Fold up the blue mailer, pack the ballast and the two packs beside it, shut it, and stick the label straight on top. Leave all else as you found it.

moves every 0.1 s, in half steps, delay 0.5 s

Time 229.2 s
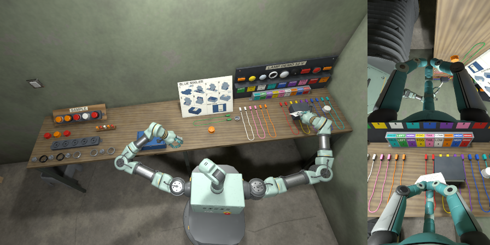C557 R664807448494564576589538474000t500490647i505498644m497504645e647791337 L453809404553585502454526585009t500513646i511494646m489494646e366784361

B479562500
B482557500
B483551501
B486544501
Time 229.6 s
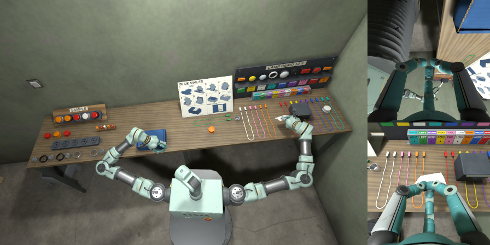C557 R635807440494564576589538474000t500490647i505498644m497504645e618791329 L424809397553585502454526585009t500513646i511494646m489494646e337783354

B488536500
B491527500
B494517500
B498508500
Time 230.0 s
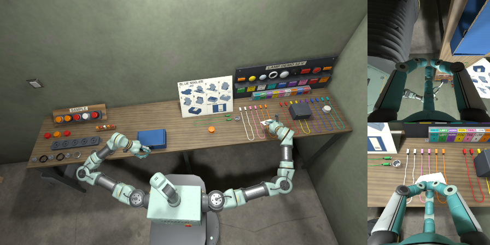C557 R609807433494564576589538474000t500490647i505498644m497504645e593791323 L398809390553585502454526585009t500513646i511494646m489494646e312783347

hold
hold
hold
hold
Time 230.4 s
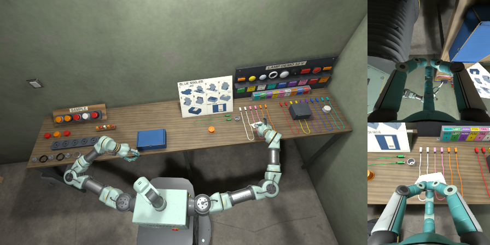C557 R594807430494564576589538474000t500490647i505498644m497504645e581791320 L383809386553585502454527585009t500513646i511494646m489494646e300783344

hold
hold
hold
hold
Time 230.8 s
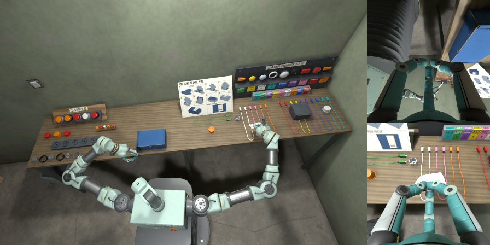C557 R594808430494565576589538474000t500490647i505498644m497504645e580791320 L383809386553585502454526585009t500513646i511494646m489494646e300783344

R452492498496502501500 L494500512
R402484496492506499500 L490500526
R361480496489508499500 L484500538
R349480498487508500500 L483502542
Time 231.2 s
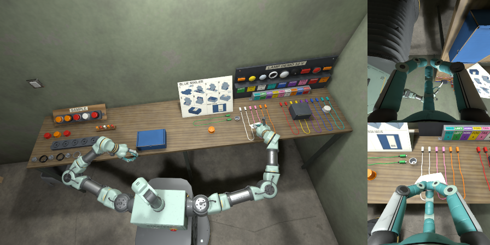C557 R594807429494564576589538474000t500490647i505498644m497504645e580791320 L383809386553585502454526585009t500513646i511494646m489494646e300783344

R348480499487508500500 L483502542
R349482498487508500500 L485502542
R349484498487508500500 L485500542500498500500
R349486498487508500500 L484500541
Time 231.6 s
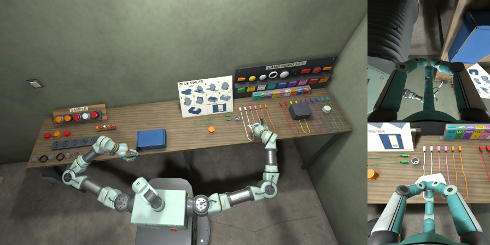C557 R585806429495567574588537472000t500490647i505498644m497504645e580790320 L382809388553585502454526585009t500513646i511494646m489494646e300784345

R349488498487508500500 L484500541
R348490496487508500500 L484502541
R348492496488506502500e451460593 L485502542
R348494496490504500500 L485500542
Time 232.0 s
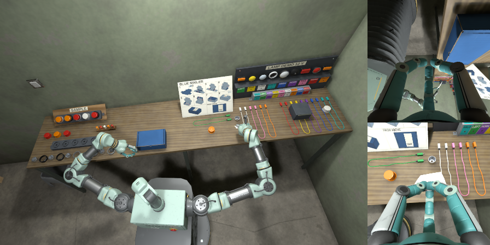C557 R560804429499572570587535465000t500490647i505498644m497504645e578788327 L379810396553585502454527585009t500513646i511494646m489494646e302784348

R351494496 L487500541
R351496496497502500500 L487500541
R351496496 L487502541
R350498495501500502500 L487500541
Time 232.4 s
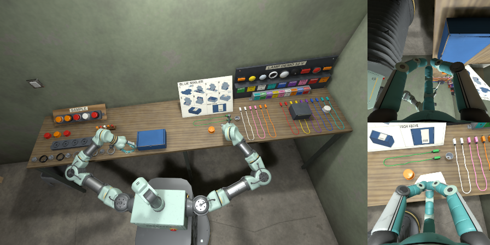C557 R535802429502577564585532458000t500490647i505498644m497504645e572783341 L377810403553585502454527585009t500513646i511494646m489494646e303783351

R350498495503498500500 L484500541
R351500494506496501500 L487500541501498502500
R351500494508494501500 L487500541
R353500495511494501500 L487500541
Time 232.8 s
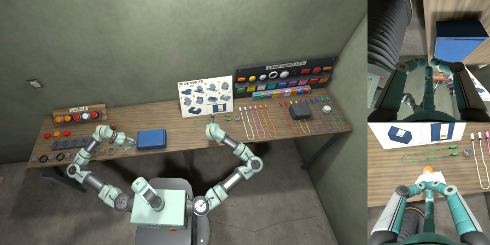C557 R510802428504579561584530456000t500490647i505498644m497504645e561777356 L374811410553585502454527585009t500513646i511494646m489494646e305783355

R353500495511494501500e386466563 L487500541
R353502495511494501500e380454552 L487500541
R353502495511494501500e374454545 L487500541
R353504495511494501500e371454537 L487498541
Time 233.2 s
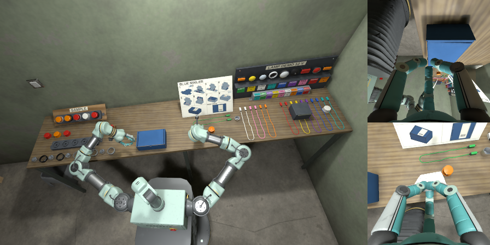C557 R485802428503578563585531457000t500490647i505498644m497504645e546772370 L372811418553585502453527584009t500513646i511494646m489494646e308782358

R354504494510494500500e364456529 L487500541500498500500
R354506494510492500500e361462522 L490500542
R354506494510492500500e359466513 L488500540
R354508494511492501500e357476507 L488500540
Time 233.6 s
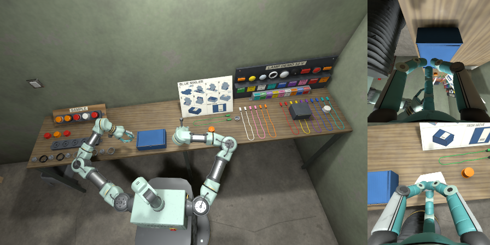C557 R460803428501574567586534462000t500490647i505498644m497504645e526765380 L369812425553585502453527584009t500513646i511494646m489494646e311782362

R353508495511494501500e354480497 L487498541
R361508493511494501500e362486491 L490500539
R401504495 L494498528
R448500496t500520488i479493486m519486484
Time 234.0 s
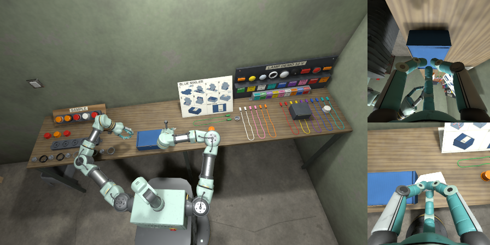C557 R435804427499570571587536467000t500490647i505498644m497504645e503758384 L367813432553585503453527584009t500513646i511494646m489494646e315781367

Rt500519489i481494487m518487485
hold
hold
hold
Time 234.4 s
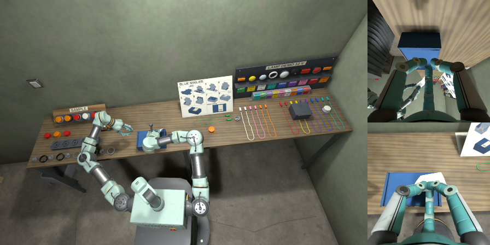C557 R411806427496566575588537472000t500490647i505498644m497504645e481754382 L364813439553585503453527584009t500513646i511494646m489494646e319779371

hold
hold
R504496499
hold
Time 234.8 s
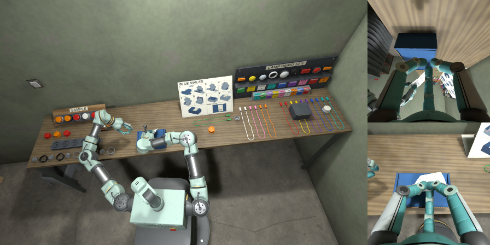C557 R407806427495565576588538473000t500490647i505498644m497505645e479754382 L364813441553585503453527584009t500513646i511494646m489494646e320779372

hold
hold
hold
R495502497502504509500
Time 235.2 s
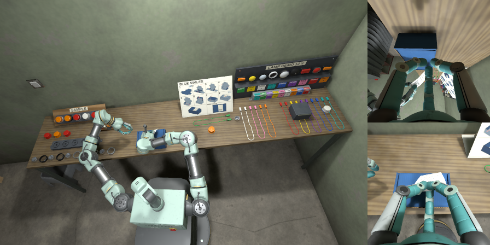C557 R407806427495565576588538473000t500490647i505498644m497505645e479754382 L364813441553585503452527584009t500513646i511494646m489494646e320779372

R488506497503508516500e490510503
R482510497503510520500e486508501
R480508498503512523500e483508501
R480508498503512523500e485514504
R480508498503512523500e485514504
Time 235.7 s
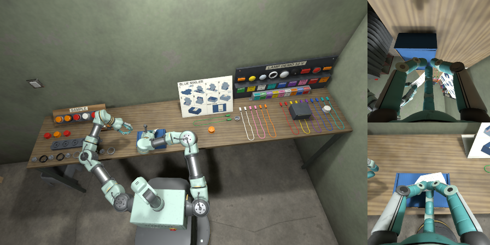C557 R407805427495565576588538473000t500490647i505498644m497505645e479754382 L364813441553585503452527584009t500513646i511494646m489494646e320779372

R486506498501508517500e488512504
hold
hold
hold
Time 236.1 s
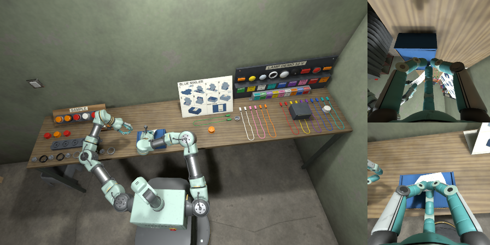C557 R404807427493563578582548469000t500490647i505498644m497505645e477755382 L364813441553585503452527584009t500513646i511494646m489494646e320779372

hold
R503498497
hold
hold
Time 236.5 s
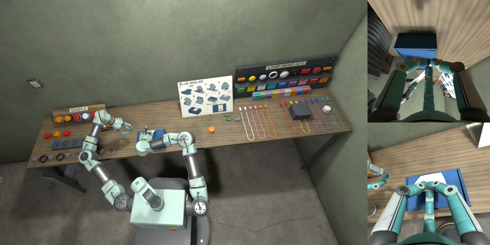C557 R401808427490561578576556466000t500490647i505498644m497505645e476756382 L364813441553585503452527584009t500513646i511494646m489494646e320779372

R505498496
hold
R503498497
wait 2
R502504499 L524506498
R502510499 L548516500
R500516500 L571524502
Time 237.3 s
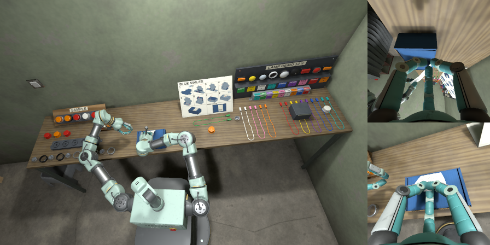C557 R402809427490561578575556466000t500490647i505498644m497505645e476756383 L364813441553585503452527584009t500513646i511494646m489494646e320779372

R500518500 L577526503
R501522492504500499500e489504499 L577526503
R502526483508500501500e482494494 L578524501502502499500
R503530475510500500500 L593520497
R503532475510500500500 L606516495
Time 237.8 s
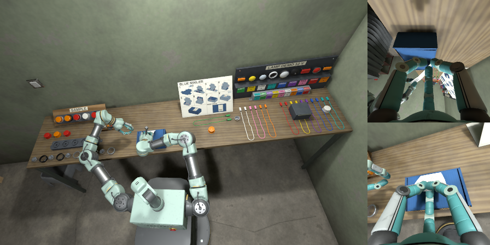C557 R401810427490562578575556465000t500490647i505498644m497505645e476757383 L368815441553585503452527584009t500513646i511494646m489494646e321781373

R504534476 L603518494
R504536479 L586522498
R502536483498500501500 L558530499
R502536486494500499500 L534536498
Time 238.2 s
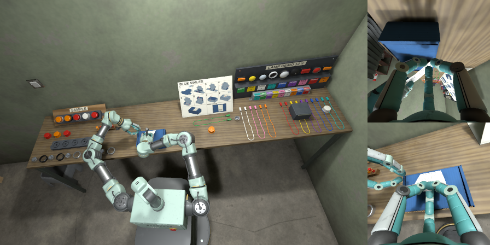C557 R401814426490559580575557467000t500490647i505498644m497505645e473756382 L381820442553585503453527584009t500513646i511494646m489494646e324784377

R501524492 L516532497
L507526497
hold
L503516495t500503502
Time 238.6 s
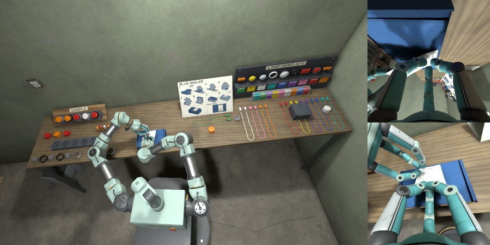C557 R402820423490557582576558469000t500490647i505498644m497505645e471758383 L396823442553585503453527584009t500513646i511494646m489494646e330787381

Lt500505503i502501501
Li503501501
Lt500507503
Lt500507504i504501501
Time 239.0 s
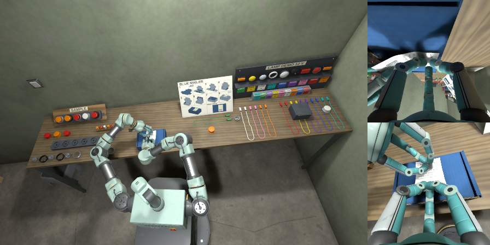C557 R402824421491559581576557468000t500490647i505498644m497505645e470760383 L399827442553584504453526585007t500510645i510493646m489494646e330789382

Lt500508504
Lt500509505i505501502
hold
Lt500510505i505501502
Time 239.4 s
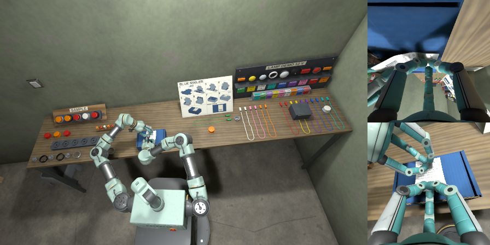C557 R402824421491559580576557468000t500490647i505498644m497505645e470760383 L399827442554584504453526585006t500509645i509493646m489494646e330789382

L503516497t500511505i505501502
Li506501502
Lt500512505
Lt500513505
